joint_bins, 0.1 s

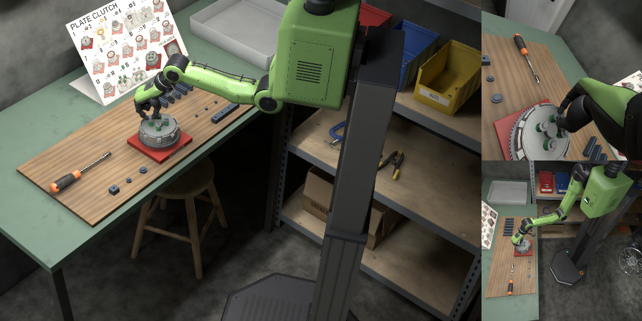R joints 12 2 90 -68 -7, 543 -182 974, -5 -11 -99, 99 8 -6, 0, tips 11 36 124, 18 58 124, 6 45 76, -10 41 67. Torso joints 928. Base. Camera -66 1321 2317, 15 -71 -69, -97 -24 4

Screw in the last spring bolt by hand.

128 128 128 128 128 4 127 124 129 127 132 130 128 128 128 128 128 128 128 128 128 128
